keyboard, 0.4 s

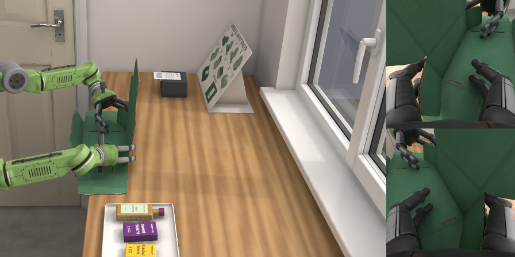R -185 916 1542, 34 37 87, 94 -19 -29, 79, tips 19 -48 147, 18 48 146, -18 48 146, -18 -47 146. L -215 911 1743, 54 45 -71, -84 22 -50, 80, tips 18 48 147, 18 -48 147, -18 -50 147, -18 48 147. Base. Camera 954, 3 47 88, 100 -7 0

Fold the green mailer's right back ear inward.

R> x1 index 0 2 0 middle 0 -1 0 L> a1 f13 s19 k3 q1 l2 x10 index 0 1 0 middle 0 1 0
